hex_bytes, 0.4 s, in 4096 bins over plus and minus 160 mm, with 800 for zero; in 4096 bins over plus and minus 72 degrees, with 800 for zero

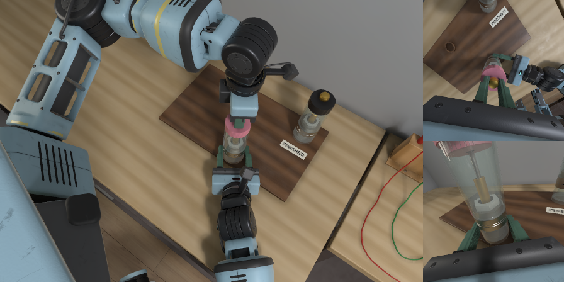R 62 737 353, 1 27 96, 100 0 -1, 57. L 62 575 355, 0 100 0, -2 0 -100, 20. Base. Camera 774, 0 89 46, 100 -1 0

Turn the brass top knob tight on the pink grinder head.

80080080080080080094F801801804801802846FFF800800800
